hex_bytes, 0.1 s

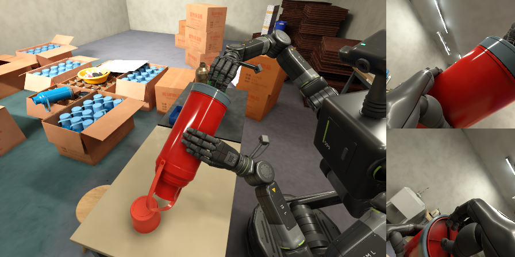R 94 252 517, -40 61 -68, -4 -75 -66, 23, tips 15 28 124, 21 66 125, 4 66 125, -13 66 122, -28 67 110. L 25 369 433, -80 1 60, 41 73 55, 96, tips -3 4 122, 20 -126 111, 3 -126 114, -13 -125 110, -28 -119 90. Camera 634, 2 62 79, 100 -4 0

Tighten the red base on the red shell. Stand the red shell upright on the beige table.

8037D980180583659AC198008008008008008008008008008008008008008008008028007FC78C7FE7F1000800800800800800800800800800800800800800800800
